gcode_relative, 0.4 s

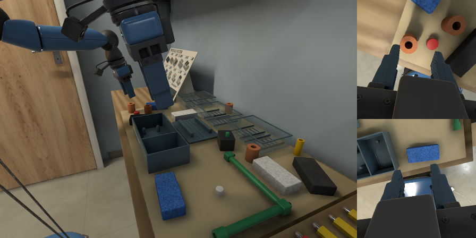R 526 -121 250, 24 0 -97, 0 -100 0, 42. L 489 390 116, 22 8 -97, 29 -96 -1, 50. Base. Camera 465 -421 347, 27 87 -42, 95 -30 -2

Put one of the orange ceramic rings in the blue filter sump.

T2 G91 G1 X3.3 Y11.3 Z-27.6 A-2.5 B5.4 C1.7 S49.7
